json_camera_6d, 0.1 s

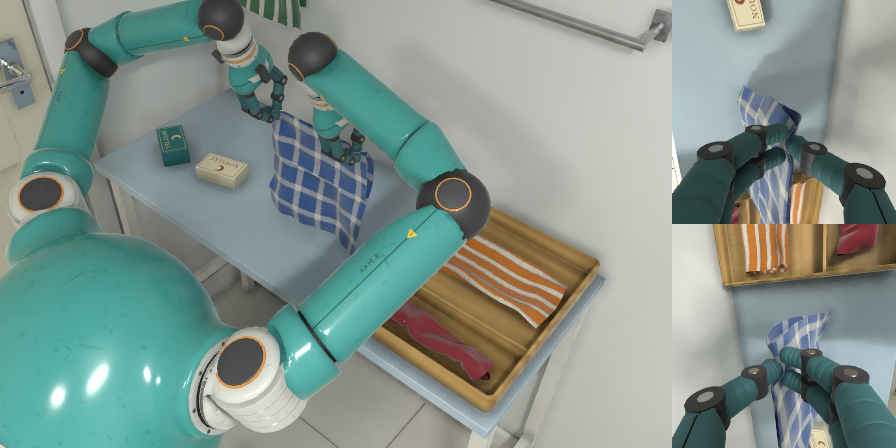R 28 -126 1167, 26 47 84, -61 76 -24, 0, tips 0 -11 146, 12 4 147, -12 5 148. L -117 -212 1256, 26 47 84, 61 -76 24, 0, tips 0 11 145, 12 -4 146, -12 -5 146. Base. Camera 966, 1 -73 -68
{"right": {"position": [0.028, -0.126, 1.167], "rotation": [0.753, 0.450, -0.480, -0.606, 0.758, -0.240], "gripper": 0.000, "thumb": [0.000, -0.011, 0.146], "index": [0.012, 0.004, 0.147], "middle": [-0.012, 0.005, 0.148]}, "left": {"position": [-0.117, -0.212, 1.256], "rotation": [-0.752, -0.449, 0.483, 0.605, -0.761, 0.235], "gripper": 0.000, "thumb": [0.000, 0.011, 0.145], "index": [0.012, -0.004, 0.146], "middle": [-0.012, -0.005, 0.146]}, "base": [0.000, 0.000, 0.000]}

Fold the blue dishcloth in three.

{"right": {"position": [0.028, -0.134, 1.160], "rotation": [0.753, 0.452, -0.478, -0.604, 0.764, -0.228], "gripper": 0.000, "thumb": [0.000, 0.004, 0.139], "index": [0.012, -0.007, 0.141], "middle": [-0.012, -0.008, 0.142]}, "left": {"position": [-0.117, -0.220, 1.250], "rotation": [-0.751, -0.449, 0.483, 0.601, -0.768, 0.220], "gripper": 0.000, "thumb": [0.000, -0.001, 0.139], "index": [0.012, 0.005, 0.141], "middle": [-0.012, 0.002, 0.142]}, "base": [0.000, 0.000, 0.000]}
